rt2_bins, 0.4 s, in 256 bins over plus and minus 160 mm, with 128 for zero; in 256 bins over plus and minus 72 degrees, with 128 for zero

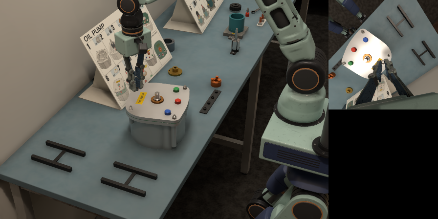R 529 93 221, -1 0 -100, 45 89 -1, 12. Base. Camera -125 1283 1101, 34 -73 -59, -91 -42 -1

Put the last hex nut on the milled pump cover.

0 139 144 95 128 128 172 241 128 128 128
